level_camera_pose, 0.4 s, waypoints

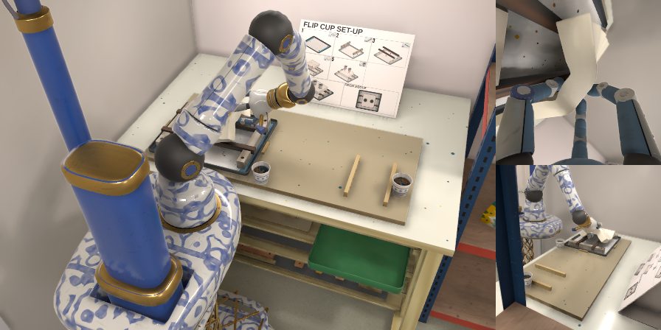R -84 868 1200, -81 49 33, -46 -87 18, 33, tips 0 -33 146, 14 14 143, -15 14 144. Base. Camera 995, -3 67 74, 100 4 0
R479717550419549533454413518033t500500500i500500500m500500500 B500500500

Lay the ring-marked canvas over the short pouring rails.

R481721549416543534460410515019t500514496i496491497m505492497
